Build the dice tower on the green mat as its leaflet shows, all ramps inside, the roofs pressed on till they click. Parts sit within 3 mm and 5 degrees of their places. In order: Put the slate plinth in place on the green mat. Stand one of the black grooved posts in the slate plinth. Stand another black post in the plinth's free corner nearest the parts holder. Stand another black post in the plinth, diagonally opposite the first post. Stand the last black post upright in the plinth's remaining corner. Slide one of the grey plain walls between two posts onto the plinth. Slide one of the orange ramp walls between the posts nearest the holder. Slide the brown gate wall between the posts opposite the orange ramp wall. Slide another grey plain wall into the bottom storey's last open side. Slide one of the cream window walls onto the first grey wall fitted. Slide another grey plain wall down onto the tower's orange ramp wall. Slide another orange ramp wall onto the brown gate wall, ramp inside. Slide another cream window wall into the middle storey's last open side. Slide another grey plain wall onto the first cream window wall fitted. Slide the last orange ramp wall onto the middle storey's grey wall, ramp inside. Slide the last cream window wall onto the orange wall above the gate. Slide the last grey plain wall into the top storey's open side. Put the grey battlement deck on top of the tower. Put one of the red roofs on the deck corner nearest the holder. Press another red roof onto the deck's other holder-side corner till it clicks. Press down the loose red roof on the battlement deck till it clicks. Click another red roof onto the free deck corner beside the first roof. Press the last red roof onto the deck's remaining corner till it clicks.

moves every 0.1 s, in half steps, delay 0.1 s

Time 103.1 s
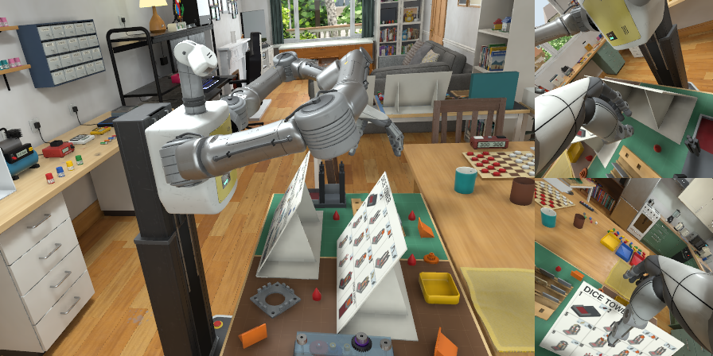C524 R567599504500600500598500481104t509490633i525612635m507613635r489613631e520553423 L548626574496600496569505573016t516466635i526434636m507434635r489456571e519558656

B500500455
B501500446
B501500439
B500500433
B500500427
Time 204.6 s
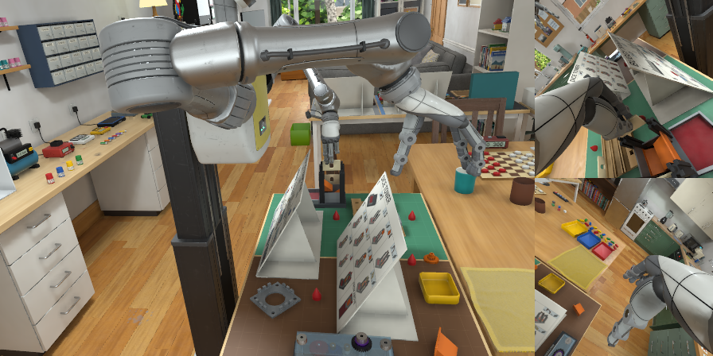C524 R566568403500600500600500491104t509490633i525612635m506613635r489613631e461514371 L548641597505600495512504599000t517459634i525443635m507442635r489454560e517526668

L497512501t496489496
Lt496489496
Lt496488496
Lt496488496
Lt496489496
L499512502t496489496
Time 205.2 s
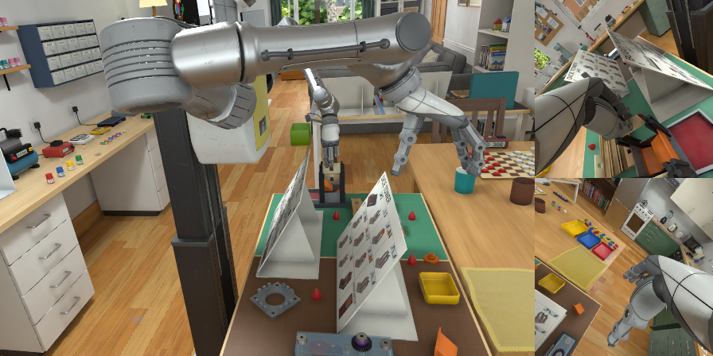C524 R566568403500600500600500491104t509490633i525612635m506613635r489613631e461514371 L548643597505600495512504599000t517459634i525443635m507442635r489454560e518527668

L499536502t496489496
L498554499t496489496
L500562500t496489496
L499560502t496488496e539540492
L497552501t496488496
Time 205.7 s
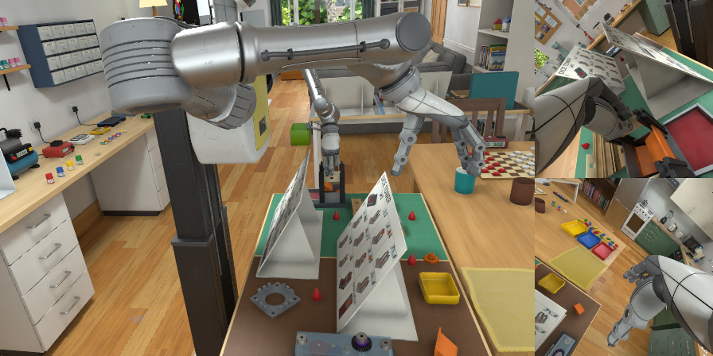C524 R566568403500600500600500491104t509490633i525612635m506613635r489613631e461514371 L548656597505600495512504599000t517459634i525443635m507442635r489454560e526537667

L497538501t496489496
L496526502t496489496
L497514501t496489496
L499504502t496489496
Lt498494498i500503499m500502499
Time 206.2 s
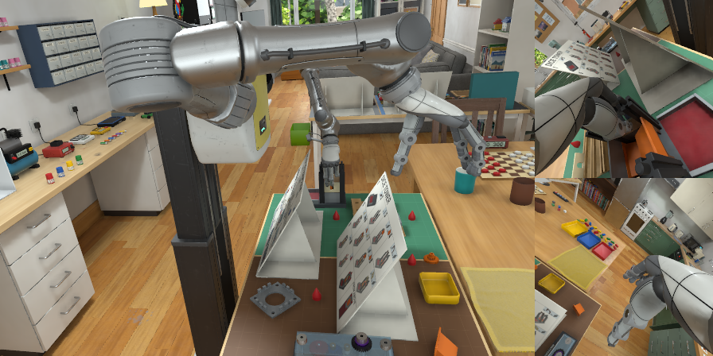C524 R566568403500600500600500491104t509490633i525612635m506613635r489613631e461514371 L548664597505600495512504599000t517459634i525443635m507442635r489454560e529542666

Lt500499500i500499500m500501500
Lt500501500m500499500
hold
Lt500501500i500499500m500499500
Lm500498500
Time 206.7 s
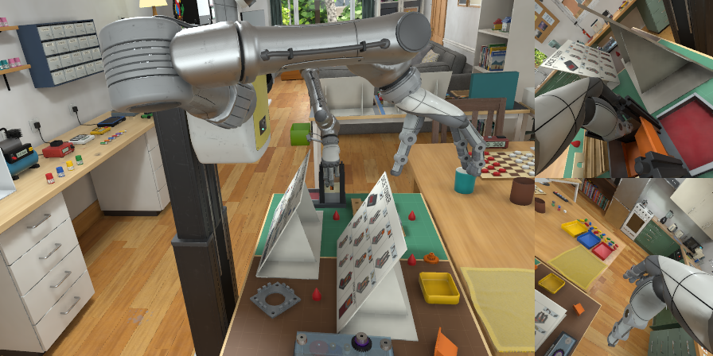C524 R566568403500600500600500491104t509490633i525612635m506613635r489613631e461514371 L548664597505600495512504599003t517461634i525442636m507441635r489454560e529541666

Lt499504500i500496500m500496500
Li500496500m500496500r500501501
Lt500502500i500495500m500497500r500502505
Lm500498500r500501506
L498484499r500501506
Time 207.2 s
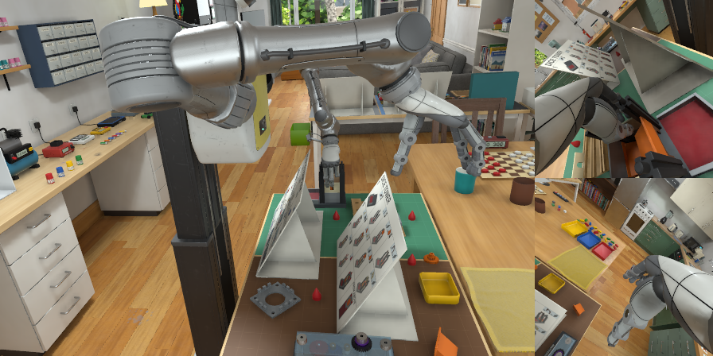C524 R566568403500600500600500491104t509490633i525612635m506613635r489613631e461514371 L548664597505600495512504599012t516464634i525436635m507436635r489455563e529541666

L498458499r500501506
L498432499500502500500
L499418494500504500500
L506426476502518501500r500500501
L517452444503538502500r500500501
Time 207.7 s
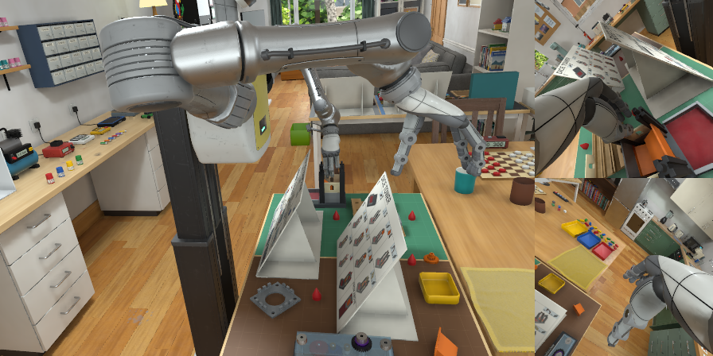C524 R566568403500600500600500491104t509490633i525612635m506613635r489613631e461514371 L549649596505600496514504599012t516464634i525435636m507435635r489456570e522531668

L530476421503554502500e587530468
L536492411504560505500
L535498409504564505500
L531498408502564504500
L533496412502564504500
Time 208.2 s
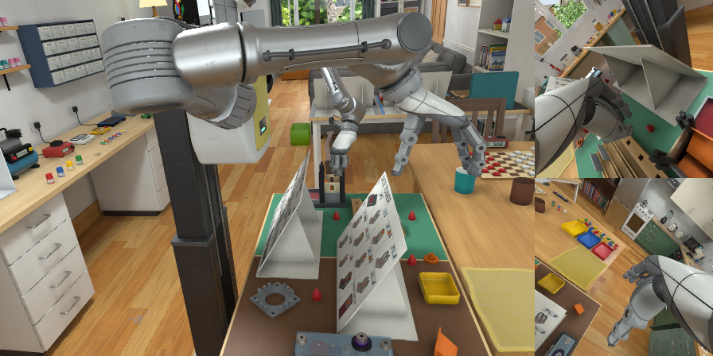C524 R566569403499600500600501491104t509490633i525612635m506613635r489613631e461514371 L557645575500600497563502578012t516464634i525435636m507435635r489456571e551542654

L539498418502562504500e612536396
L551510428501562503500e603536386
L567528441501562503500
L579548451501562506500
L588566459501562506500
